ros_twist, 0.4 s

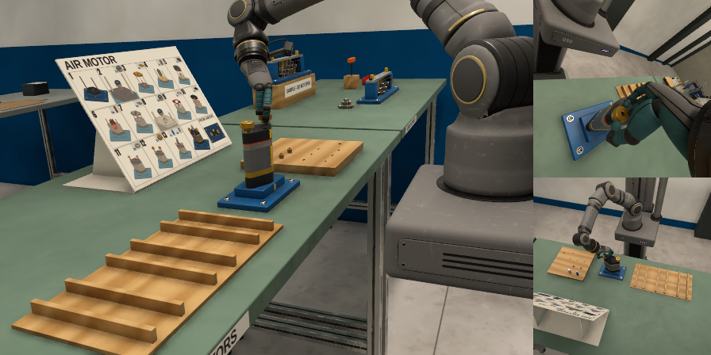R 454 -65 130, 0 0 -100, -50 86 0, 18, tips 14 18 91, 14 61 91, 6 36 62. Base. Camera 50 783 306, 41 -86 -29, -91 -42 -5

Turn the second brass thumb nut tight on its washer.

twist: {linear: {x: 0.000, y: -0.001, z: 0.002}, angular: {x: 0.00, y: 0.00, z: -0.11}}
gripper: {position: 0.013}
thumb: {thumb_x: 0.000, thumb_y: -0.005, thumb_z: 0.000}
index: {index_x: 0.003, index_y: -0.015, index_z: 0.000}
middle: {middle_x: 0.000, middle_y: 0.000, middle_z: 0.000}
cmd_vel: {linear: {x: 0.000, y: 0.000}, angular: {z: 0.000}}
